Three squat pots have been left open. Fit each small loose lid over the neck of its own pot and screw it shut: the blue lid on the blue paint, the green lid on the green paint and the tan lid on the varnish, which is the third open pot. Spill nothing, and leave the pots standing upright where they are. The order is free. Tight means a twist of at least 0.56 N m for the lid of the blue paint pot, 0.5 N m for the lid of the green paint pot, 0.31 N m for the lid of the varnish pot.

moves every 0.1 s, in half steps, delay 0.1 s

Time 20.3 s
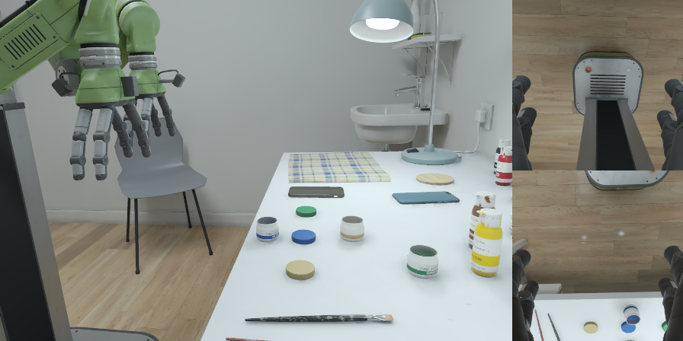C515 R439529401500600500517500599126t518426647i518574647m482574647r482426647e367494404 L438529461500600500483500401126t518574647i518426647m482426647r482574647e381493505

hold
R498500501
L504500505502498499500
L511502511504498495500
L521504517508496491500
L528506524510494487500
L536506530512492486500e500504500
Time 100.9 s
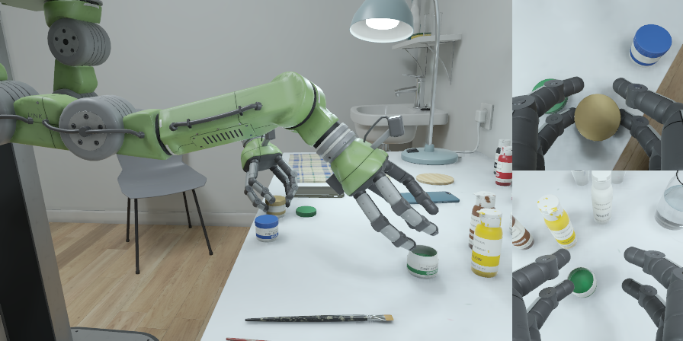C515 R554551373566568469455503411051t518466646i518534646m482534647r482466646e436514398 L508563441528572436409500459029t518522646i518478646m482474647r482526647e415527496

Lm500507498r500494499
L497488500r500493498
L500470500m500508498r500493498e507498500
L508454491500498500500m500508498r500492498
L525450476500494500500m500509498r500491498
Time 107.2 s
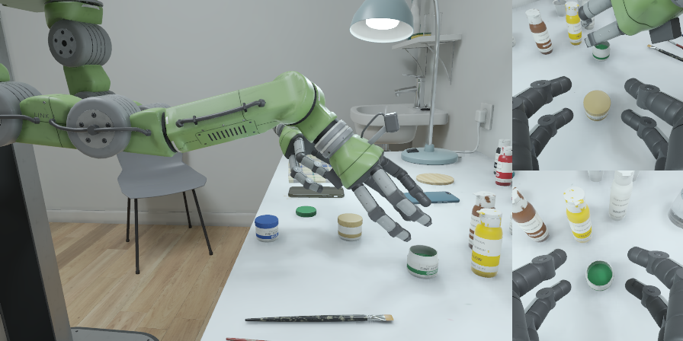C515 R556551380566568469458500409059t518462646i518537646m482537647r482463646e437514402 L534546421546548426415500447051t518534646i518467646m482466646r482534646e430524489

L480500533471520485500
L482500529473518488500
L487500523478512491500
L493498513485508494500
hold
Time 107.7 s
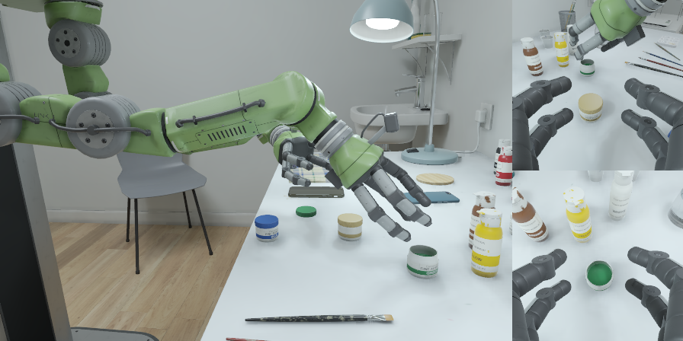C515 R556551380566568469458500409059t518462646i518537646m482537647r482463646e437514402 L529545428538524411408500460051t518534646i518467646m482466646r482534646e428531495

hold
hold
hold
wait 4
R505512496
R514526492
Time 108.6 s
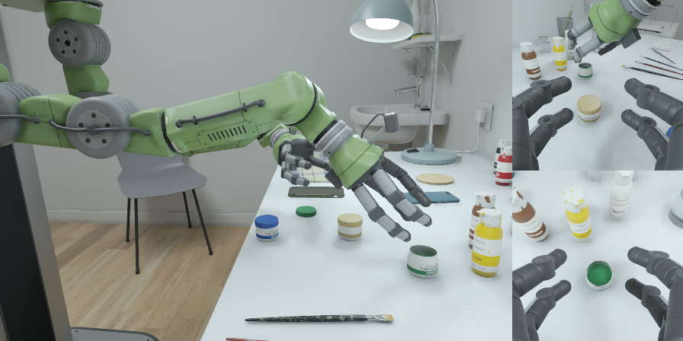C515 R556551380566568469458500409059t518462646i518537646m482537647r482463646e437514402 L529545429537521409407500462051t518534646i518467646m482466646r482534646e429532496

R520542490 L499498498
R520548490
R514546492
R509530496
R503514498
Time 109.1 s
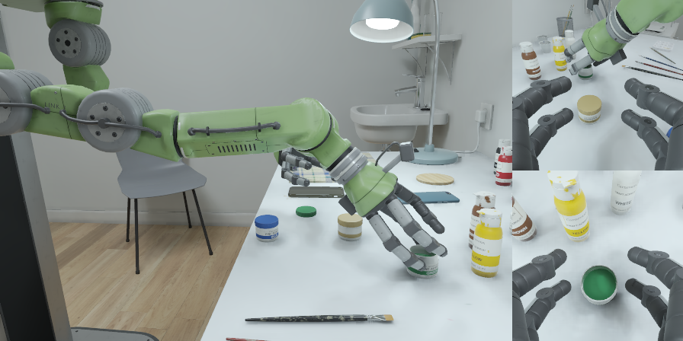C515 R561562377566569469458500409059t518462646i518538646m482537647r482463646e442511401 L529545429537521410408500462051t518534646i518467646m482466646r482534646e429532496

hold
hold
Rt500502500i500497500m500497500r500503500
Rt500508500i500492500m500492500r500508500
Rt500512500i500488500m500488500r500512500
Rt500512500i500488500m500488500r500512500
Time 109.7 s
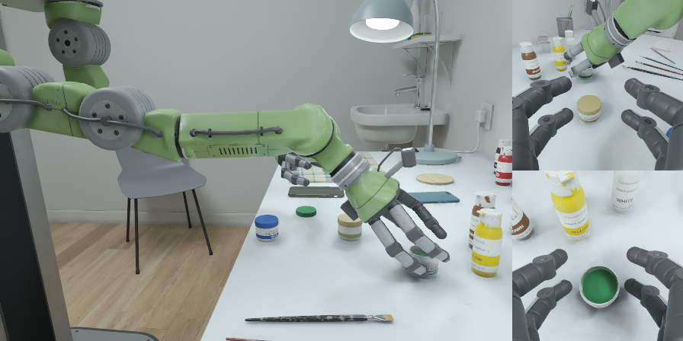C515 R561563377566568469458500409054t518465646i518535646m482535647r482465647e443510400 L529545429537521409408500462051t518534646i518467646m482466646r482534646e429532496

R496498501t500502499i500496499m500495499r500504499
Rt500507498i500488497m500487497r500512497
Rt500512496i500481494m500479493r500521493
Rt500517494i500476491m500474490r500527490
Rt500512496i500483493
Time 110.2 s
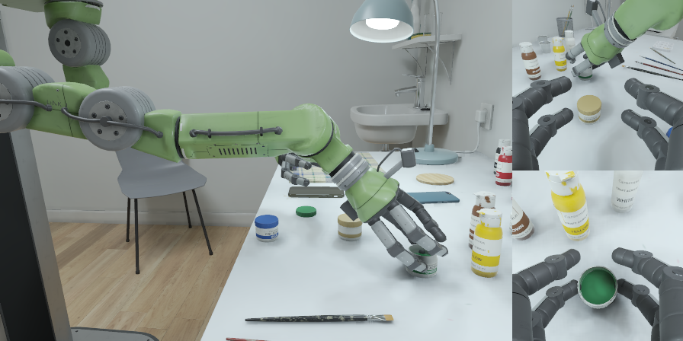C515 R561563377566568469458500409023t518479644i518518644m482525646r482474646e443510400 L529545429537521409407500462051t518534646i518467646m482466646r482534646e429532496

Rt500505498i500493497m500476491r500525491
Rt500488506i500519508m500498501r500502501
Ri500519508r500503501
Ri500517507m500497501
Rr500505500
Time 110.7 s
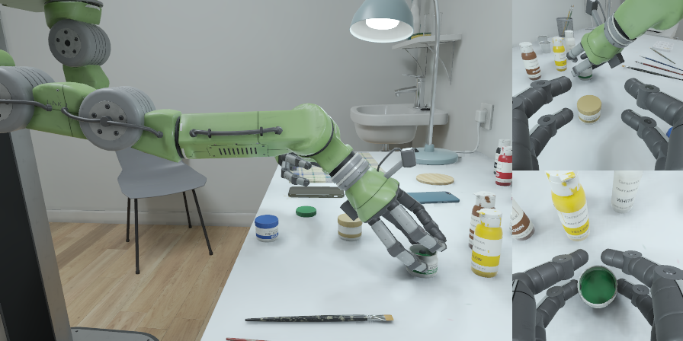C515 R561563377566568469458500409019t518481645i518516644m482526647r482474647e443510400 L529545429537521409407500462051t518534646i518467646m482466646r482534646e429532496

Rm500495499r500506499
Ri500501500m500494499
Rr500507499
Rm500493499r500507498
R496500498m500493498r500508498
Rm500492498
Rr500509498
Rm500491498r500509497
Rr500510497
R497488500m500490497
R496468501r500511497
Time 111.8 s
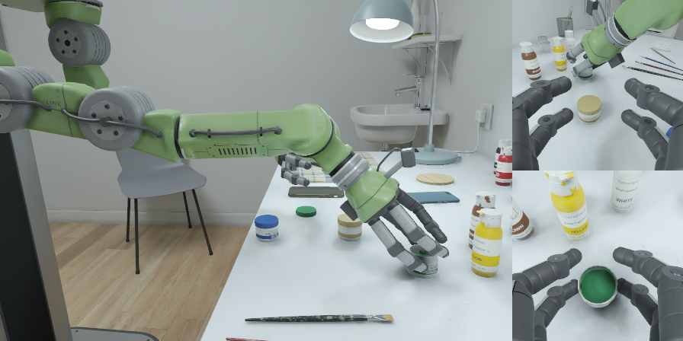C515 R561563377566568469458500409029t518477647i518523647m482526647r482474647e443510400 L529545429537521409408500462051t518534646i518467646m482466646r482534646e429532496

R484452505m500489497
R461448515r500512497
R437462523500498500500m500489497
R423480528500496500500m500488497r500513496e430546511 Le504500499
R416494529500496500500
